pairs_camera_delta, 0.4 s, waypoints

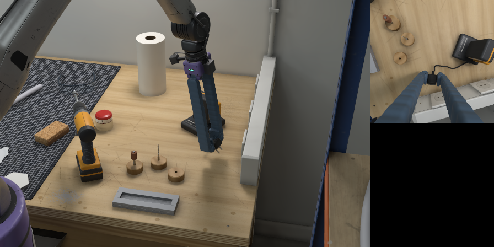R 86 52 1778, 17 80 57, 51 -57 65, 34. Camera 1106, 0 -84 -55

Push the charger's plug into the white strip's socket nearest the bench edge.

position x=+0 y=-1 z=+3 rotation rx=-6.9 ry=+2.7 rz=-11.6 grip=-34
